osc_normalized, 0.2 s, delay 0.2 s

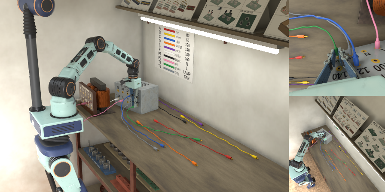R 587 297 72, 3 0 -100, -27 96 -1, 12. Base. Camera -510 -1988 966, 43 84 -31, 89 -46 -1

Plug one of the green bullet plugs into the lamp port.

[0.027, 0.007, 0.002, 0.000, 0.000, 0.000, 1.00, 0.000, 0.000, 0.000]
